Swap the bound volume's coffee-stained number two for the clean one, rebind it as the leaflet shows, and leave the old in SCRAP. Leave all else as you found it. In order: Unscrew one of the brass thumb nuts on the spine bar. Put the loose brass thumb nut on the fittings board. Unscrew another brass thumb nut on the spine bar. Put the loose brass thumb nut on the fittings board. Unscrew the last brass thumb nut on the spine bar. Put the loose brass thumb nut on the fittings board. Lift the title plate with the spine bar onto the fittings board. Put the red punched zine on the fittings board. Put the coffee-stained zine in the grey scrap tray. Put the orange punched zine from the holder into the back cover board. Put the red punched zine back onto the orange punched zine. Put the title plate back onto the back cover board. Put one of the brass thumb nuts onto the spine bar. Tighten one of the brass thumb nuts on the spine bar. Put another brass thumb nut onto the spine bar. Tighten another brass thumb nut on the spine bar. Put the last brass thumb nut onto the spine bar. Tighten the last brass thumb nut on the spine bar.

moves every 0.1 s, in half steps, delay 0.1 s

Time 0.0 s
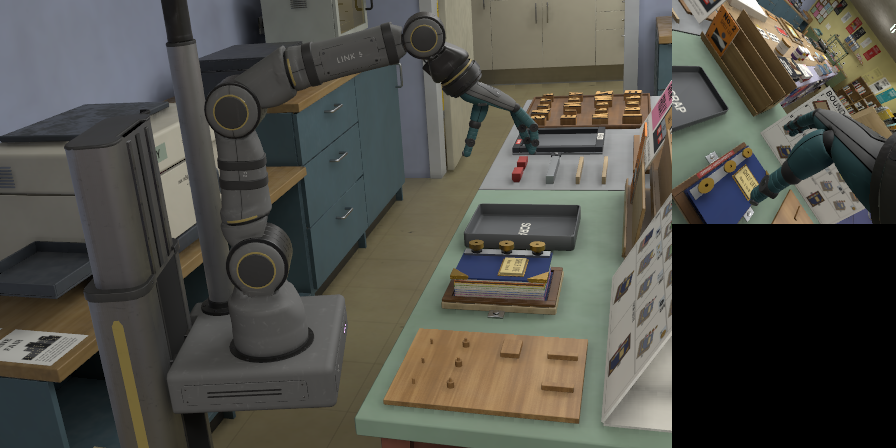C519 R557587568500600500600500493081t513490603i518589604m503590605e456561574

hold
R500500498 B501505495
B503517482
R502500502 B507533465
B511546451
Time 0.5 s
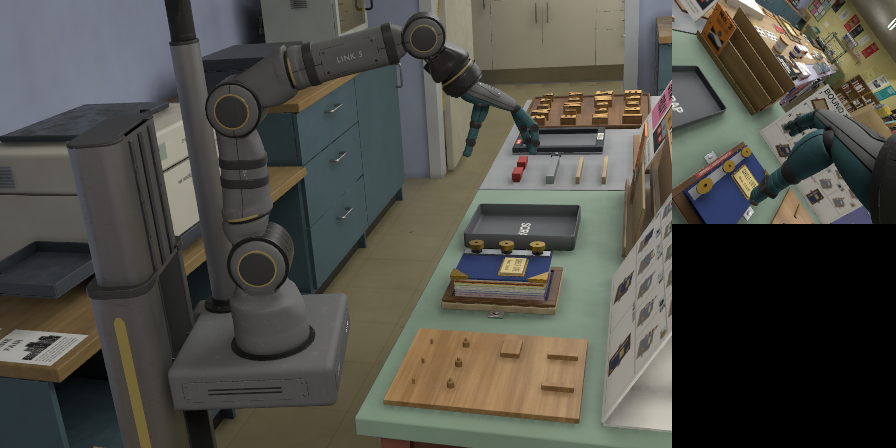C519 R558587568500600500599500489081t513490603i518589604m503590605e456561576

B513553443
B513554441
B512548447
B509537460
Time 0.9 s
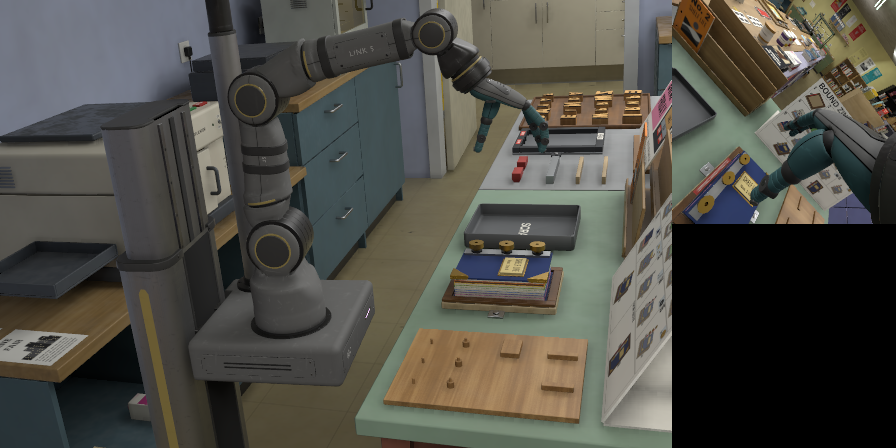C519 R563587571500600500597500474081t513490603i518589604m503590605e463561593

B504521477
hold
hold
hold
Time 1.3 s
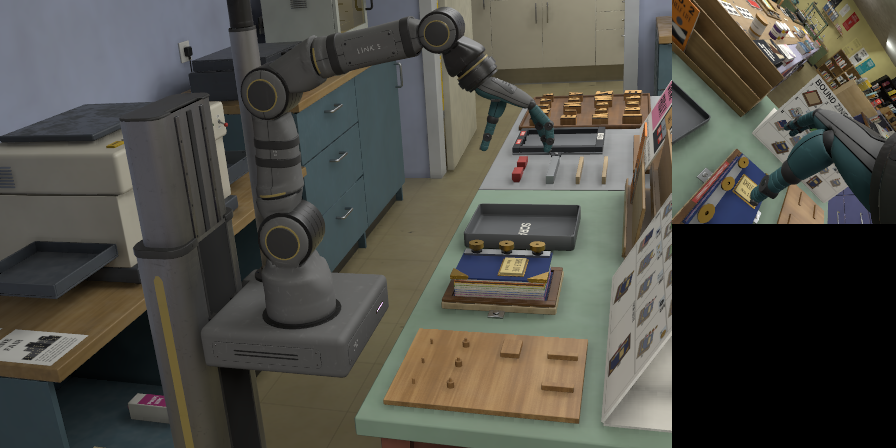C519 R564587571500600500595500468081t513490603i518589604m503590605e467561601

hold
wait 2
R500498498
R500490498e500490500
R500474498e500474500
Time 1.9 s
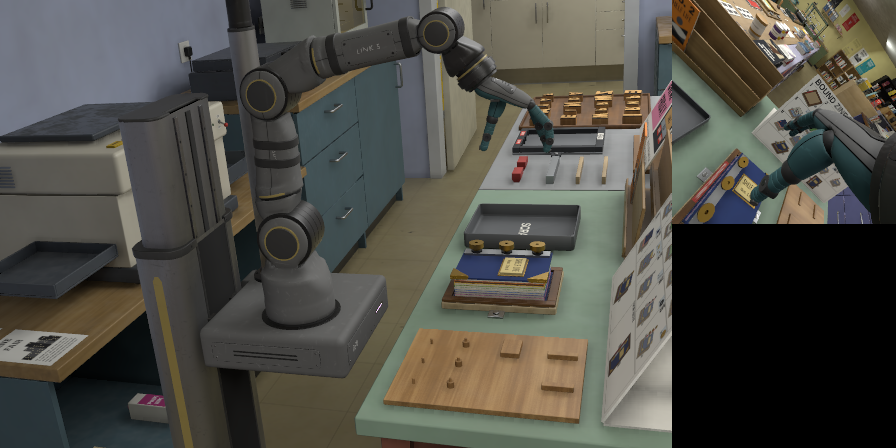C519 R564587571500600500595500469081t513490603i518589604m503590605e467561601

R502454498e500458500
R502438498e504446500
R502432498e504442498
R500432500e502442500
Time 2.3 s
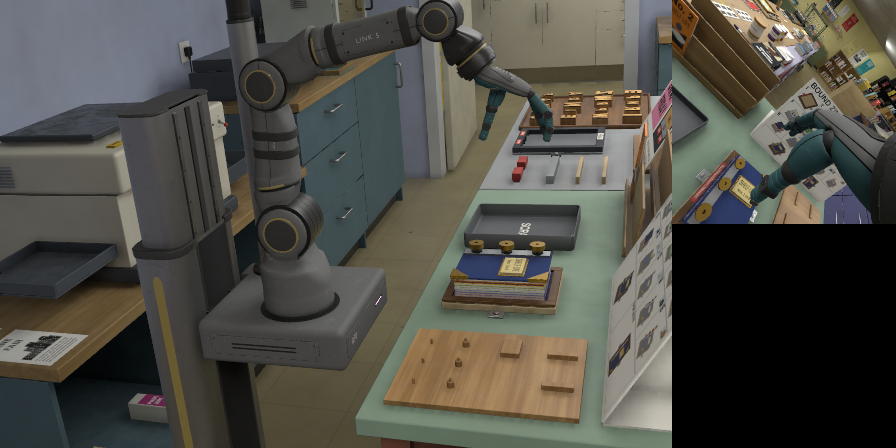C519 R564581571500600500595500469081t513490603i518589604m503590605e467556601

R500438500e500442500
R500442498e500442500
R500444498e498442500
R500452498e496442500
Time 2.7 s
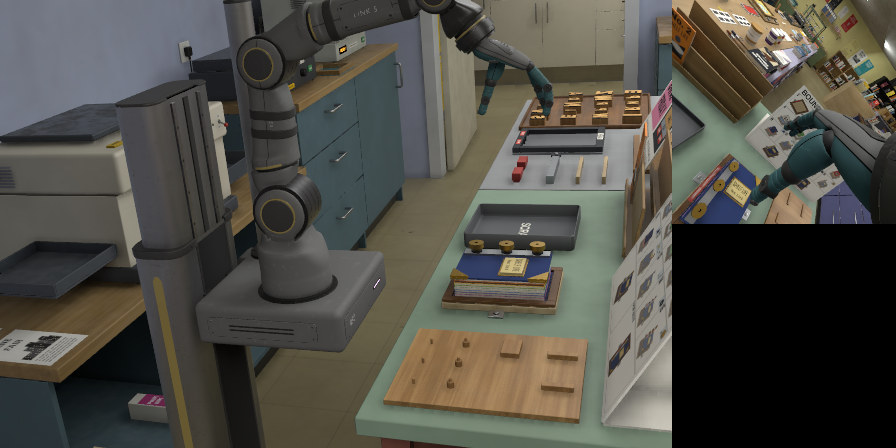C519 R564571571500600500595500469081t513490603i518589604m503590605e468547601

R500466498e496454502
hold
hold
hold
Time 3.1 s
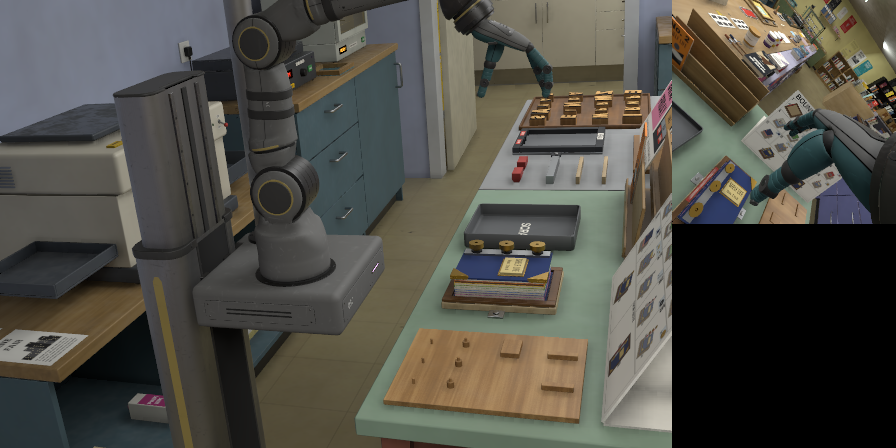C519 R564565571500600500595500469081t513490603i518589604m503590605e467539601

hold
hold
Ri499500500m500492500
Ri497500500m500471494
Ri496500500m501453476
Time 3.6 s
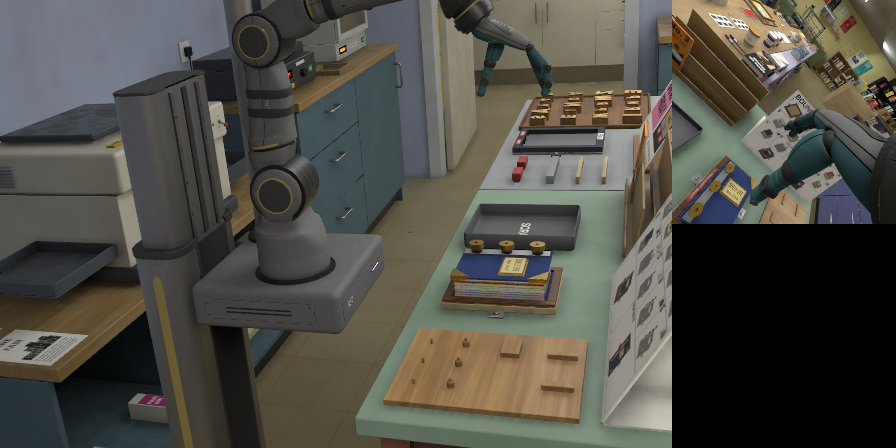C519 R564564571500600500595500469081t513490603i517589604m503585605e467539601

Ri496500500m502457464
Rm502476467
hold
Rm500498492
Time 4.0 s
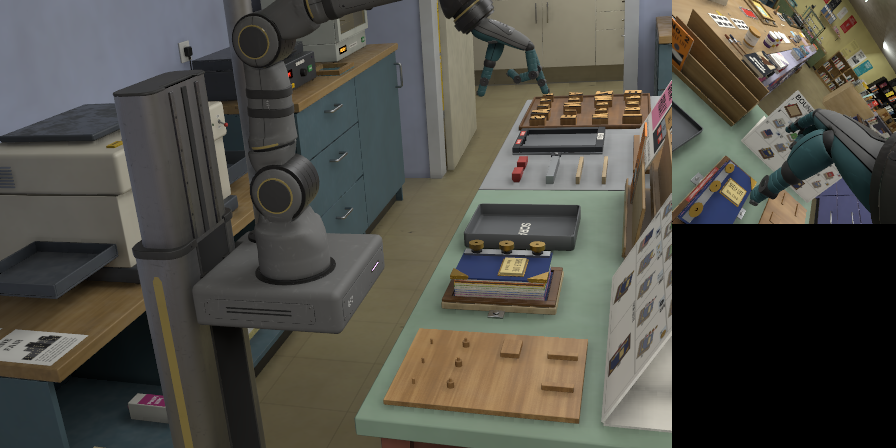C519 R564564571500600500595500469061t513490603i513588604m505537569e467539601

Rm500499495
R504504494500504500500t500503501i500496501
R515514481500516500500t500509501i500490501
R528528463500534500500t500511501i500488501
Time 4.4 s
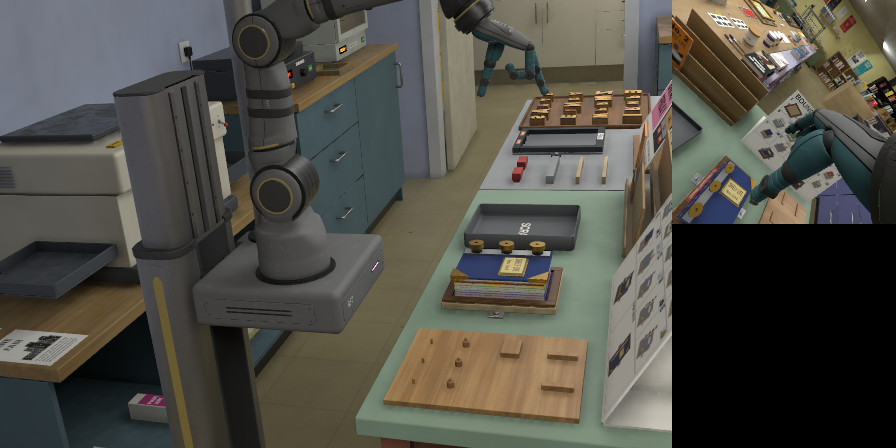C519 R564565571500600500595500468057t513491604i513584605m505536563e467539601

R545546438500556500500t500512500i500491499
R555564422500576500500t500511500i500492499
R554578410500594500500t500503500i500499500
R540588412500606500500t501520499i501481499m500500498
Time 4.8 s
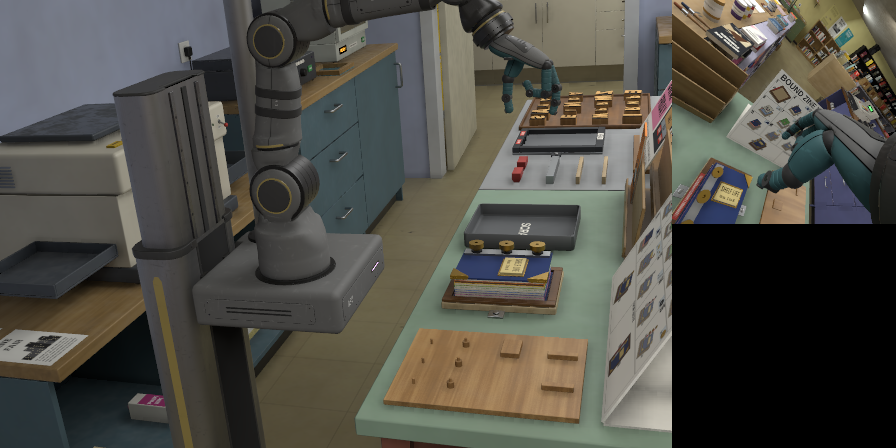C519 R571572562499600500581501441036t513505605i513572605m505536563e474539600

R515594423498614498500t500503500i500496500m500501500
R487596439496618498500t500503500
R454596462496620498500m500500501
R427596483496620500500
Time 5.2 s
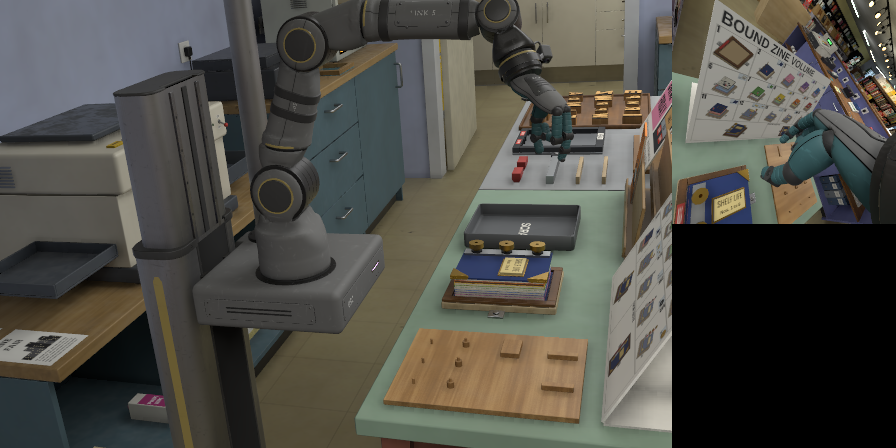C519 R573587550500600501533501406028t513511605i513566605m505537562e486541596

R410596504498620500500
R405594524498618502500
R408588540500618502500
R416580556500618502500
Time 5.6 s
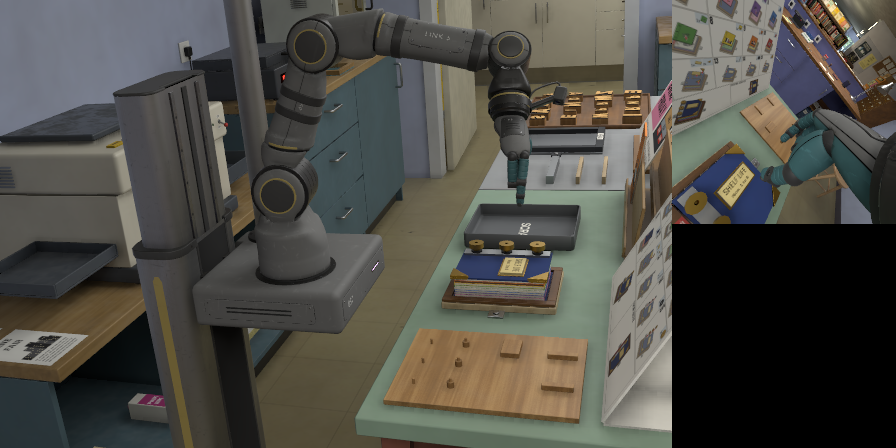C519 R560602551501600500470501404029t513511605i513567605m505536563e489543597

R427570571500620502500
R442560582500620502500
R462550588500616502500
R480540587502604502500
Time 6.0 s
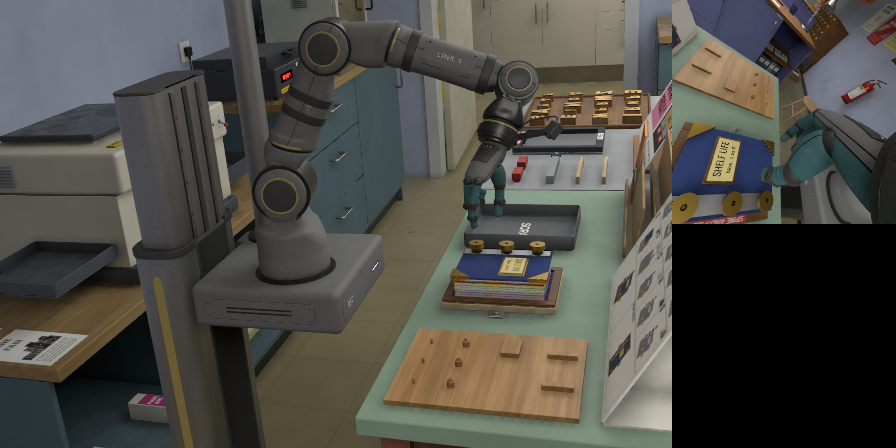C519 R549613562502600499419501441029t513511605i513567605m505536563e494544598

R491528574502584502500
R498520556504562502500
R499510534
R499504516502518502500
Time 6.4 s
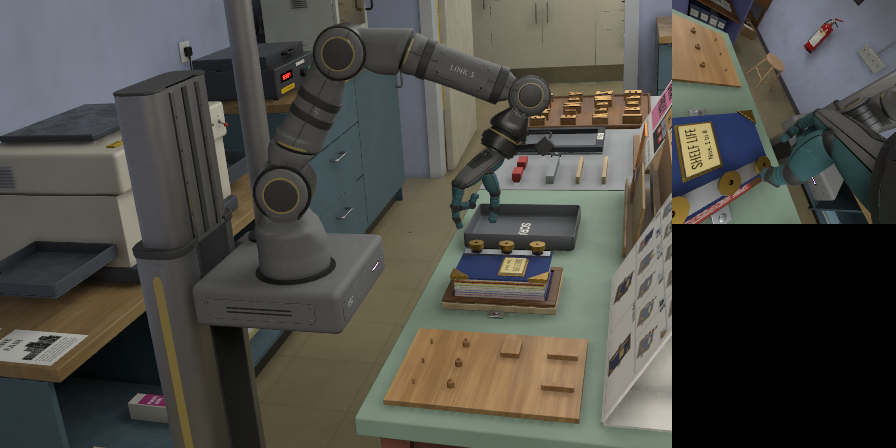C519 R547617573501600499402500482029t513511605i513567605m505536563e499547598

hold
hold
hold
R500514500
R502528500
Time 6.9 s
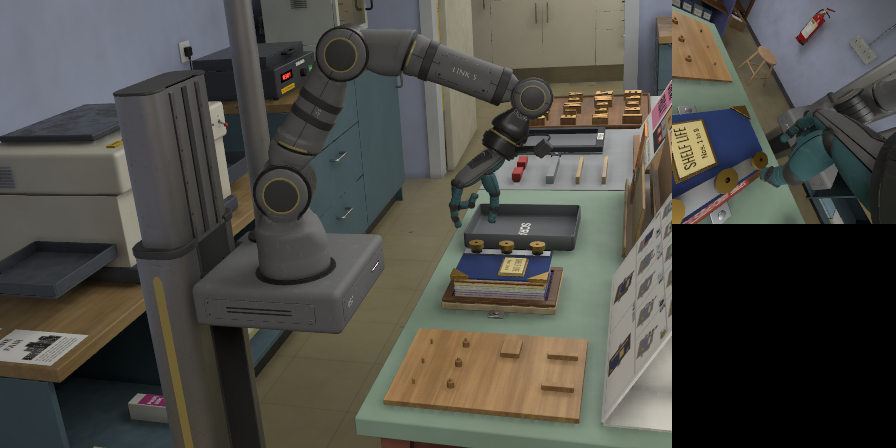C519 R547618574500600500401500487029t513511605i513567605m505536563e501548598

R502542498
R500544498
R500542498
R500536498
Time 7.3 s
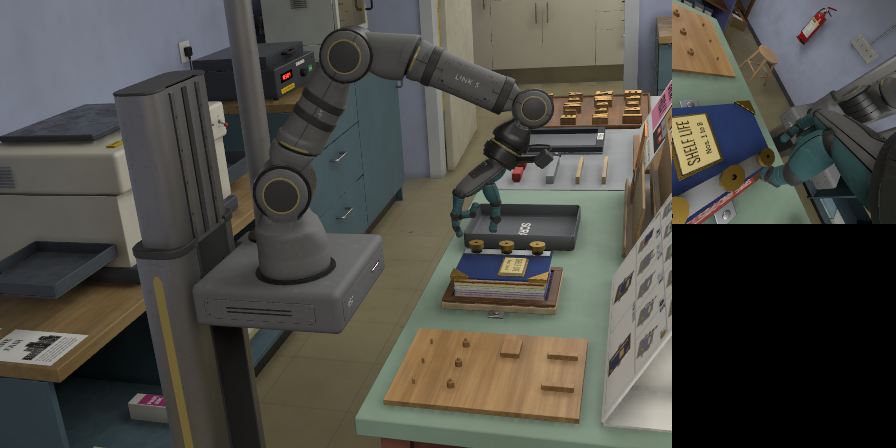C519 R548623574500600500401500486029t513511605i513567605m505536563e502549598

R500524500
hold
hold
hold
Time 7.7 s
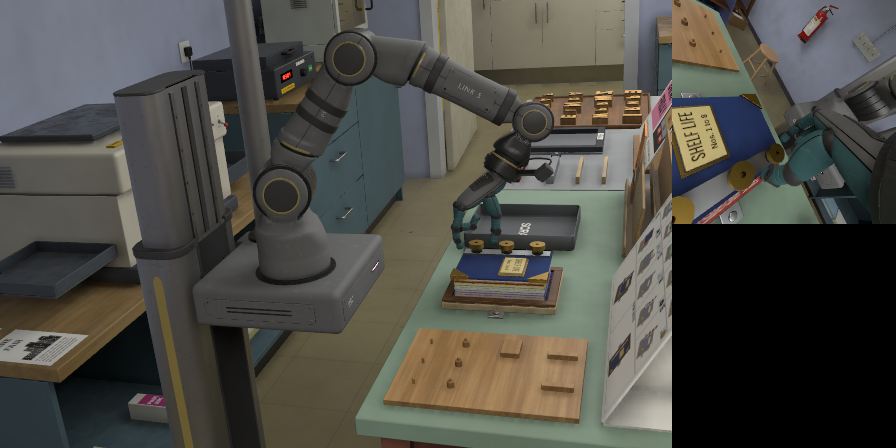C519 R547628574500600500401500486029t513511605i513567605m505536563e504550598

R500500498
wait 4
R500498498
hold
hold
R500500498t500506500i500495500
hold
Rt500506500i500495500
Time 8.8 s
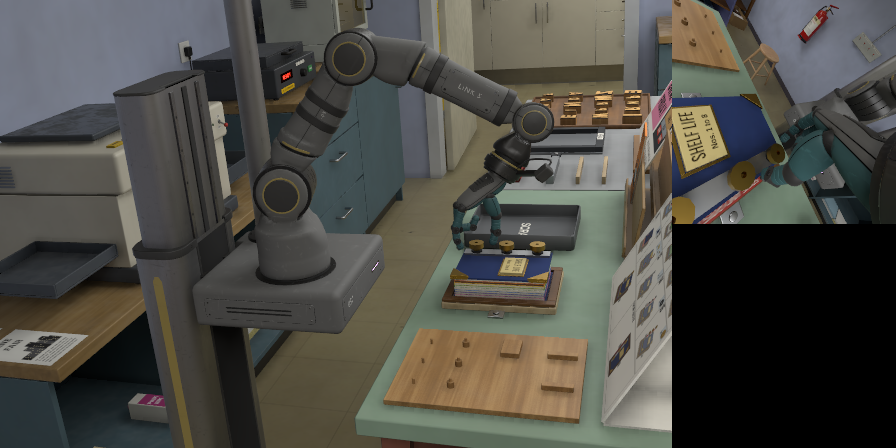C519 R547628574500600500401500486028t513511605i513567605m505536563e504550598

R500500498500498500500t500505500i500495500
Rt500505500i500495500
Rt500505500i500495500
R500498500500498500500t500505500i500495500
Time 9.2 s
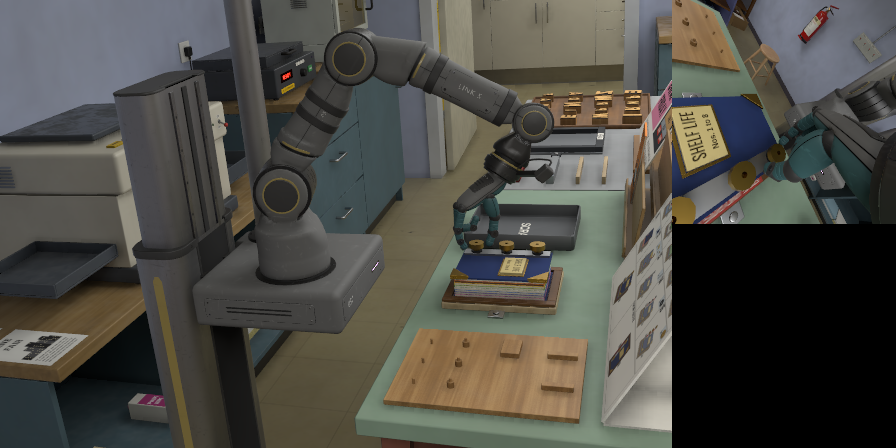C519 R548628574500600500401500486017t513518605i513560605m505536563e504550598

Rt500505500i500495500
R500500500500494500500t500505500i500495500
R500500498500492500500t500501500i500499500
R500500498500486500500t500506498i501494498m500500499
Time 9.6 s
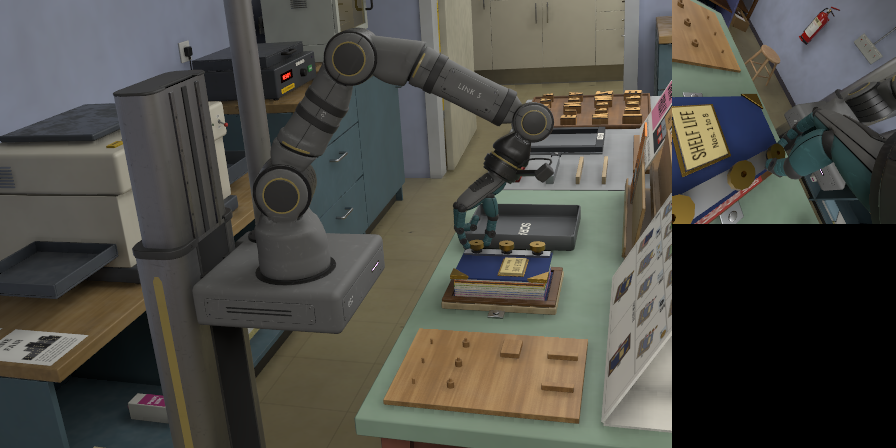C519 R548628574500600500401500485011t513523605i513556606m505536563e504550598

R500500498500478500500t500511497i501489497m500500497
R500500498500458500500t501514496i502487496
R500498498502434500500t500513496m500500497
R500498498500404500500t500514496i502486496m500500497
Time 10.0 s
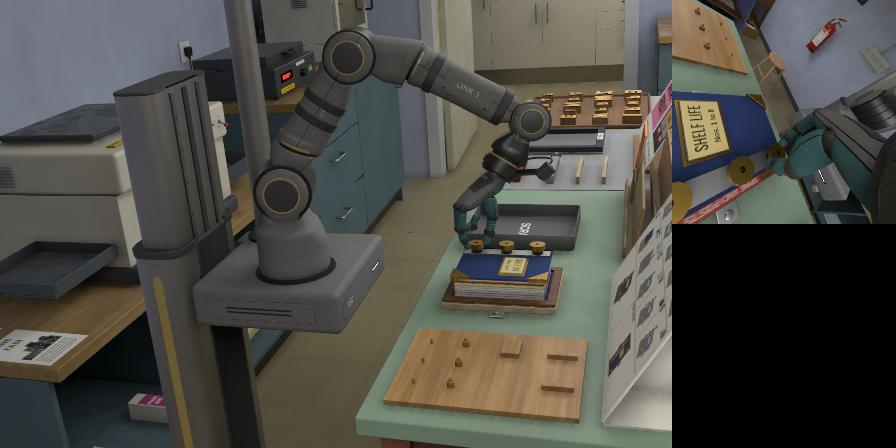C519 R548628574500600500403500474009t514524605i513555605m505536560e503549598

R500498498500380500500
R500498500500362500500m500500497
R500498500500356500500
R500498500500354500500
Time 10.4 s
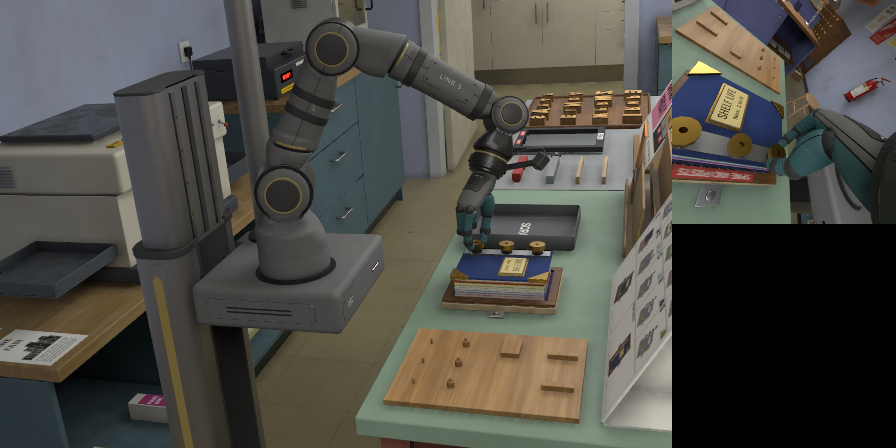C519 R548628574500600500433500426009t513524605i513554605m505537557e494544601

R500498500500354500500m500500498
R500498500500354500500
R500498500500352500500
R500500500500352500500m500501498
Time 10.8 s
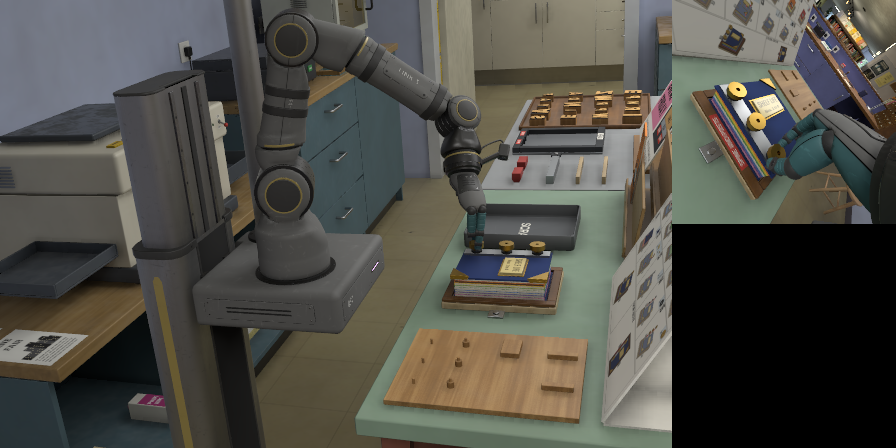C519 R548628574500600500506500400009t513524605i513554605m505537555e477539601

R500500500500354500500
R500498500500366498500
R500498498500378498500
R500496498500390496500e450516416
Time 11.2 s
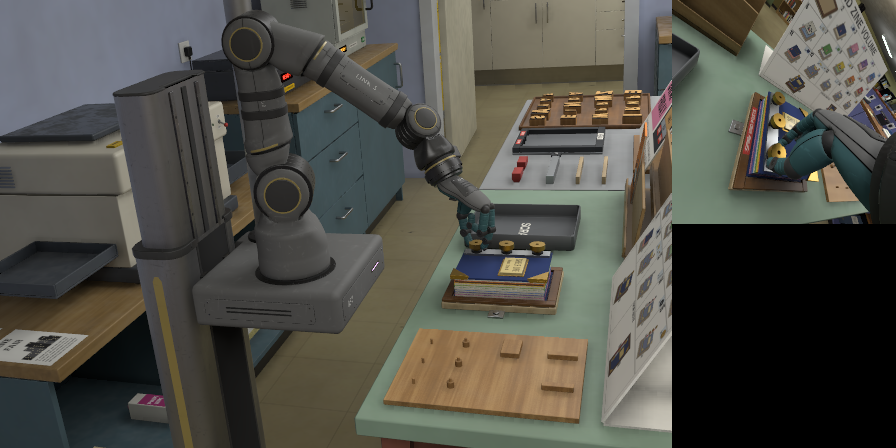C519 R547628574499600500575501434009t513525605i513555605m505538553e461539600

R502496496500394496500
R502496496500396498500
R502500496500390500500
R500504498500376502500
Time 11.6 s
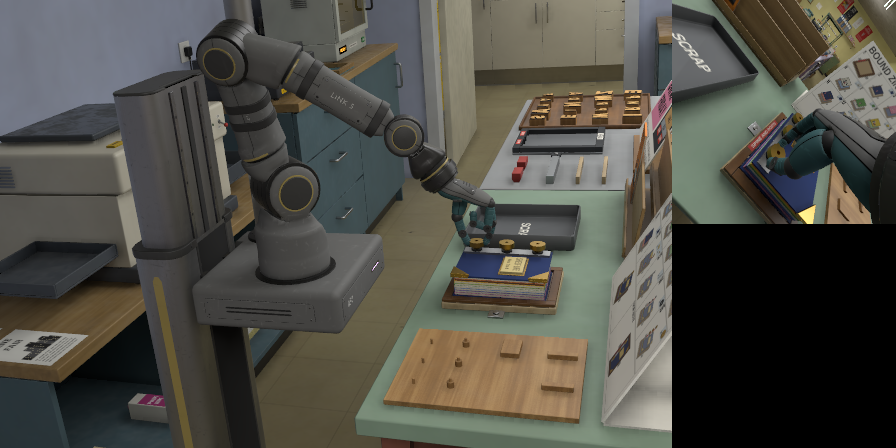C519 R548627574501600499599499486009t513524605i513555605m505538553e453542585

R500506500500364502500e502640302
R500506500500356502500
R500504500502352502500
R500502500500352500500
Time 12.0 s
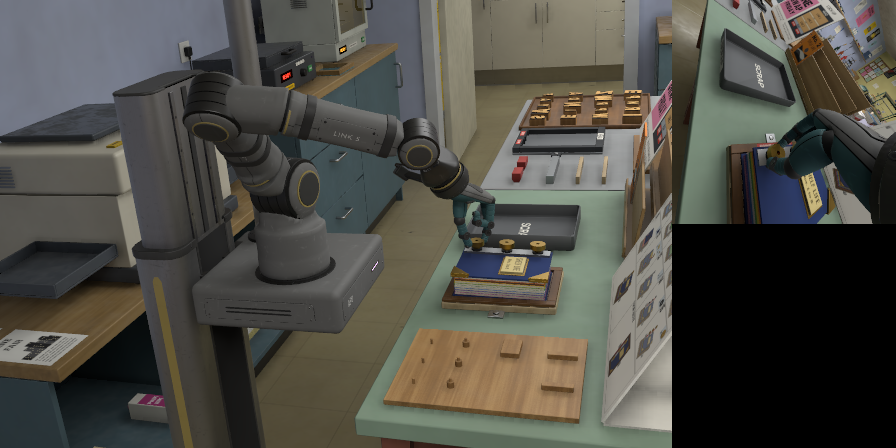C519 R548627574500600499585500552009t514524605i513555606m505538553e451561555

R502500500500352500500
R502500498500352500500
R502498498500352500500e637536490
R502498498500352502500e633504516
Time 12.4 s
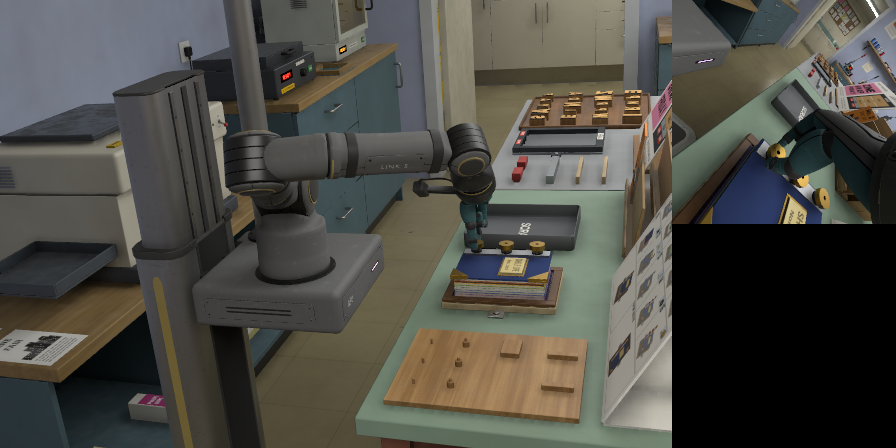C519 R547628574500600500522500598009t514524605i513555605m505538553e467578542

R502496498500360500500e619490529
R502494498498376500500e600476538
R502494498498406500500
R500494500498442500500
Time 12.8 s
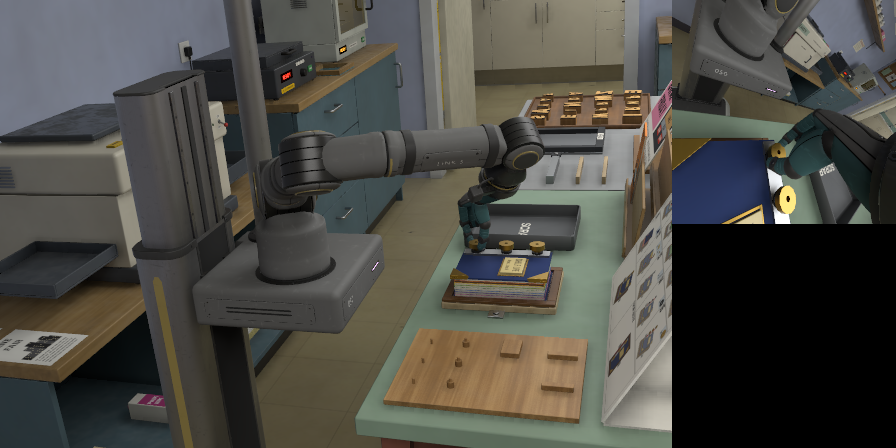C519 R548628574500600501448499586009t514525605i513555605m505538553e486578544

R500496498
hold
hold
Rt499513496
